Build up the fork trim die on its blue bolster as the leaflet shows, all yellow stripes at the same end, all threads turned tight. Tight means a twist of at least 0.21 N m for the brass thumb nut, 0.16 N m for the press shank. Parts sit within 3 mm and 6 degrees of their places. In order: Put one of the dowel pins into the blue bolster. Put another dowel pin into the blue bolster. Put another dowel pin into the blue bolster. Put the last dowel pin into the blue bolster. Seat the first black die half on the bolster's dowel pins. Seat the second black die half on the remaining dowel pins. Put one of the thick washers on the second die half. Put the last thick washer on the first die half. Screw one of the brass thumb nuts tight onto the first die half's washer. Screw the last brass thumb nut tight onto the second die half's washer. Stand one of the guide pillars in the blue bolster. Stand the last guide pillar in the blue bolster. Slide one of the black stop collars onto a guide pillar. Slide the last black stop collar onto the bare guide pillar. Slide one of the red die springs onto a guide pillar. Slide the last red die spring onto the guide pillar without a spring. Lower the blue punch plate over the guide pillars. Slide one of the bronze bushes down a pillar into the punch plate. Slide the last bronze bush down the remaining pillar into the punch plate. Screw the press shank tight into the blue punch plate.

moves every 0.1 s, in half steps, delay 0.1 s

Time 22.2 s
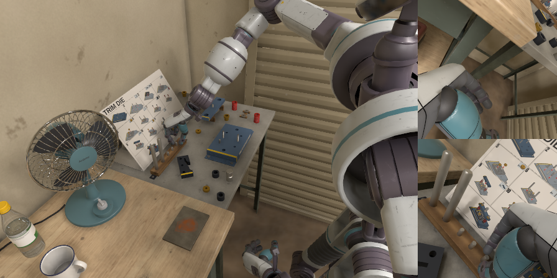C539 R456699496496600501401496509005t521539653i524576655m509554593e558566532 L541731383546540579584453475040t521473653i530412655m506412654e578661232

hold
hold
Rt500505499i500497500
Rt500507499i500496500
Rt500506500i500495500
Rt500504500i501495500
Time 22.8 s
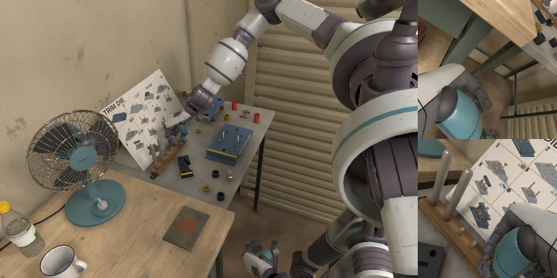C539 R456699496496600501401496509000t521544653i524574655m509554593e558567532 L541731383546540579584453475040t521473653i530412655m506412654e578661232

Rt500499500i500499500
Rt501503498i501496498m500500499
Rt501507497i501493497m500500496
Rt501509497i501492497
R500492500m500500496
